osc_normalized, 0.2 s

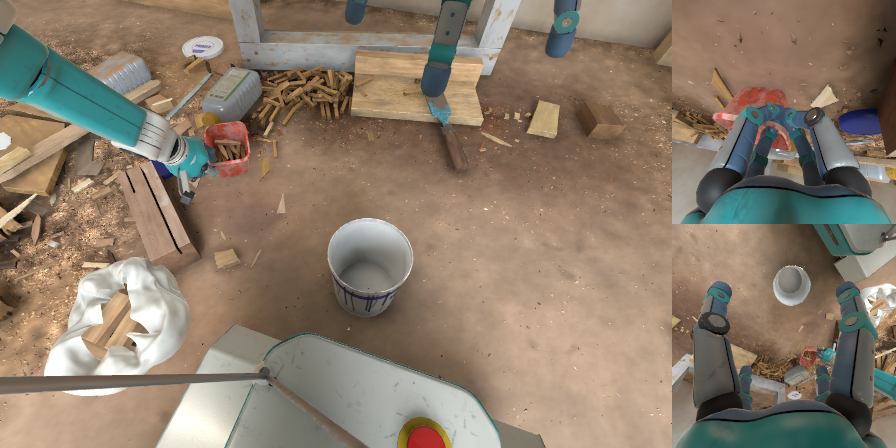R 418 27 474, 0 0 -100, 0 100 0, 126, tips 0 -73 123, 72 0 123, 0 72 123, -72 0 123. L 543 461 55, 49 6 -87, -84 29 -46, 1, tips 0 4 121, 7 0 123, 0 -10 124, -6 0 122. Camera 151 23 587, 53 18 -83, 33 -95 0

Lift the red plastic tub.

[0.000, 0.000, 0.000, 0.000, 0.000, 0.000, -1.00, 0.000, 0.000, 0.000, 0.000, 0.000, 0.000, 0.000, 0.000, 0.000, 0.000, 0.000, 0.000, -0.001, 0.002, 0.083, 0.000, 0.000, 0.000, 1.00, 0.000, -0.004, -0.008, 0.007, 0.000, 0.004, 0.000, 0.000, 0.000, 0.000, 0.000, 0.000]
